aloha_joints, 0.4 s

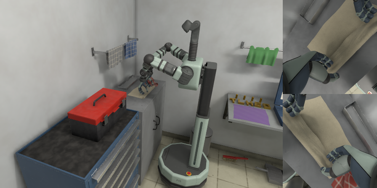R joints 113 29 52 102 58 -11 -19, 445 -164 946, -56 0 -83, 83 1 -56, 30, tips 13 18 104, 18 61 105, 3 61 105, -10 61 102. L joints 112 3 54 91 55 -18 -3, 445 13 947, -56 1 -83, -83 0 56, 30, tips 12 -18 105, 17 -61 105, 3 -61 105, -11 -61 102. Torso joints 797. Base. Camera -88 1589 1734, 31 -85 -44, -94 -35 2
[1.955, 0.045, 0.944, 1.580, 0.960, -0.323, -0.045, 0.37, 0.012, -0.018, 0.105, 0.017, -0.061, 0.105, 0.003, -0.061, 0.105, -0.011, -0.061, 0.102, 1.977, 0.500, 0.900, 1.785, 1.020, -0.200, -0.340, 0.38, 0.013, 0.018, 0.104, 0.018, 0.061, 0.105, 0.003, 0.061, 0.105, -0.010, 0.061, 0.102, 0.797, 0.000, 0.000, 0.000]

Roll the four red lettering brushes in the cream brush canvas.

[1.995, 0.049, 0.923, 1.585, 0.928, -0.189, -0.041, 0.38, 0.012, -0.018, 0.105, 0.017, -0.061, 0.105, 0.003, -0.062, 0.105, -0.011, -0.061, 0.102, 2.012, 0.515, 0.887, 1.784, 0.971, -0.069, -0.353, 0.38, 0.013, 0.018, 0.104, 0.018, 0.061, 0.105, 0.003, 0.061, 0.105, -0.010, 0.061, 0.102, 0.797, 0.000, 0.000, 0.000]
